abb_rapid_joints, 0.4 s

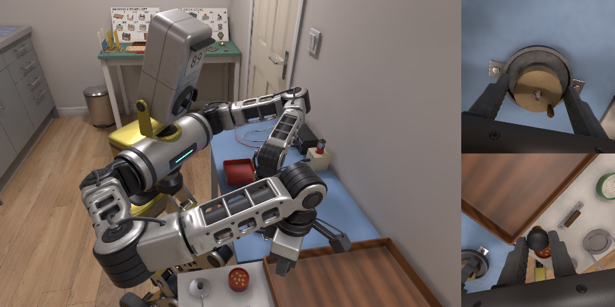R joints 111 27 -88 76 -74 105 -138, 495 -138 158, 1 0 -100, 16 -99 0, 27. L joints 111 27 -100 114 -73 82 -52, 357 60 40, 0 0 -100, 70 -72 0, 70. Torso joints 231. Base. Camera 568 -480 663, -43 69 -58, 84 54 3
T_ROB_R: MoveAbsJ [111.4,27.2,-88.5,75.8,-74.2,105.3,-138.0], vmax, fine, tool0;
T_ROB_R: g_MoveTo 26.6;
T_ROB_L: MoveAbsJ [111.5,27.5,-100.4,113.9,-72.6,82.3,-52.3], vmax, fine, tool0;
T_ROB_L: g_MoveTo 69.7;
Set_torso [231.1];
Set_base [0.0,0.0,0.0];

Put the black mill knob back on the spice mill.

T_ROB_R: g_MoveTo 20.8;
T_ROB_L: MoveAbsJ [113.0,27.6,-98.7,113.0,-70.3,84.3,-52.9], vmax, fine, tool0;
